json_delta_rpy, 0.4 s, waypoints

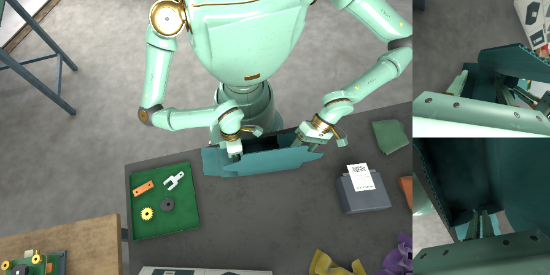R 435 -132 61, 32 -1 -95, 95 -3 32, 7. L 474 76 65, 38 -57 -73, -5 -80 59, 60. Base. Camera 737 -170 941, -42 -5 -91, 18 97 -14

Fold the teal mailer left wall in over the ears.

{"right": {"position": {"x": -1.7, "y": -1.6, "z": -9.8}, "rotation": {"roll": -0.1, "pitch": 1.5, "yaw": 0.1}, "grip": 0.08}, "left": {"position": {"x": -1.1, "y": -5.9, "z": -24.0}, "rotation": {"roll": 17.2, "pitch": -2.0, "yaw": -0.4}, "grip": 0.39}, "base": {"forward": -0.4, "left": 0.5, "turn_left": 0.0}}
